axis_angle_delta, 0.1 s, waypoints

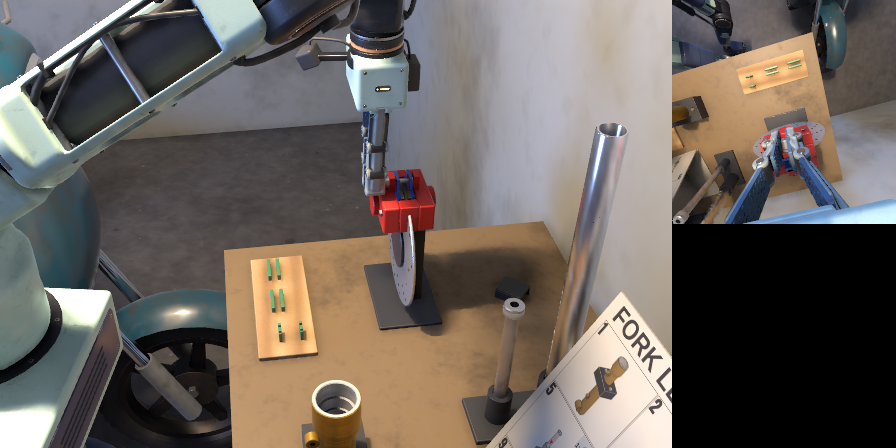R 405 -353 212, 0 0 -100, 98 21 0, 10. Base. Camera -498 -380 810, 80 7 -60, 8 -100 -1

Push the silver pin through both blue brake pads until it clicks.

position: -0.1 0.4 0.0; rotation: 0.80 0.30 -0.52 0.8; gripper: 0.0
base: 0.0 0.0 0.0
